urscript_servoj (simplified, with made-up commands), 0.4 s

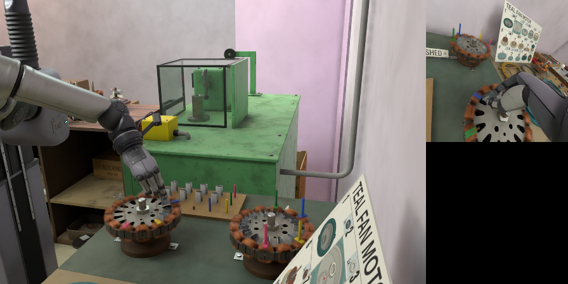R joints 150 57 18 121 61 61 -48, 503 -288 106, 30 17 -94, 49 -87 0, 1, tips 13 29 105, 13 48 105, 6 37 59, -8 35 53. Torso joints 707. Base. Camera 712 -982 449, -13 94 -31, 99 13 -3
servoj([2.6143, 0.9874, 0.3092, 2.1137, 1.0564, 1.0623, -0.8413])
rq_move(251)
set_thumb([0.013, 0.029, 0.105])
set_index([0.013, 0.048, 0.105])
set_middle([0.006, 0.037, 0.059])
set_ring([-0.008, 0.035, 0.053])
set_torso([0.707])
set_base([0.000, 0.000, 0.0000])

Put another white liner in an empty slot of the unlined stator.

servoj([2.6069, 0.9839, 0.3101, 2.1110, 1.0545, 1.0604, -0.8387])
rq_move(255)
set_thumb([0.012, 0.032, 0.104])
set_index([0.014, 0.045, 0.105])
set_base([0.000, 0.000, -0.0001])
